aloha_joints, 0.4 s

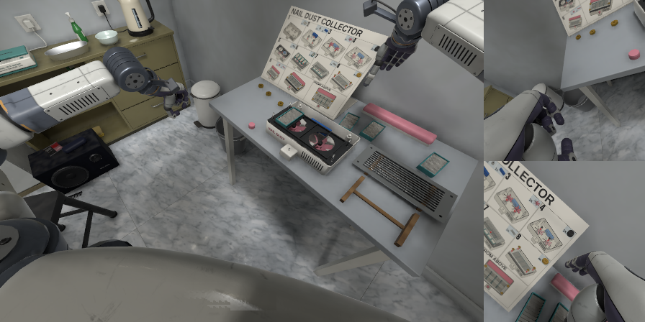R joints 98 28 -90 60 63 -74 60, 766 -243 207, 4 4 -100, 91 -42 2, 96, tips 15 -16 121, 21 108 123, 3 110 123, -13 111 120, -28 108 100. L joints 65 72 -64 110 65 -62 32, 557 343 103, 0 0 -100, -99 13 0, 11, tips 17 -29 106, 18 -66 108, 7 -43 74, -10 -40 66, -21 -40 59. Torso joints 599. Base. Head 14 54. Camera 121 18 521, 56 14 -81, 25 -97 0
[1.137, 1.253, -1.119, 1.913, 1.133, -1.087, 0.560, 0.11, 0.017, -0.029, 0.106, 0.018, -0.066, 0.108, 0.007, -0.043, 0.074, -0.010, -0.040, 0.066, -0.021, -0.040, 0.059, 1.707, 0.495, -1.573, 1.041, 1.106, -1.284, 1.048, 1.00, 0.015, -0.016, 0.121, 0.021, 0.108, 0.123, 0.003, 0.110, 0.123, -0.013, 0.111, 0.120, -0.028, 0.108, 0.100, 0.599, 0.000, 0.000, 0.000, 0.249, 0.949]

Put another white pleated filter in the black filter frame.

[1.136, 1.253, -1.119, 1.913, 1.134, -1.084, 0.560, 0.11, 0.017, -0.028, 0.106, 0.017, -0.066, 0.107, 0.006, -0.043, 0.074, -0.010, -0.040, 0.066, -0.021, -0.040, 0.059, 1.614, 0.500, -1.619, 1.055, 1.046, -1.188, 1.130, 1.00, 0.015, -0.016, 0.121, 0.021, 0.110, 0.123, 0.004, 0.109, 0.124, -0.013, 0.110, 0.120, -0.028, 0.109, 0.099, 0.600, 0.000, 0.000, -0.001, 0.249, 0.947]
